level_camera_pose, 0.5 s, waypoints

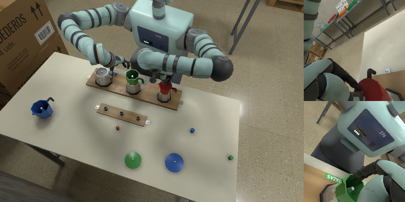R -131 653 598, 0 100 0, 68 0 73, 81, tips 12 -10 103, 18 84 106, 3 88 105. L 100 688 566, 3 100 0, -94 3 -35, 0, tips 12 -30 105, 13 -49 106, 5 -37 61. Base. Camera 821, 4 83 55, 100 -4 0
R467663400500600500568500573081t500500500i500500500m500500500 L525672391503600500406503465000t500500500i500500500m500500500 B500500500

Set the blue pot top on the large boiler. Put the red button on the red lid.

R435667387500600500498500600081t501501500i500504499m501501500 L514665383502600500400501507016t501511499i500490499m500500501
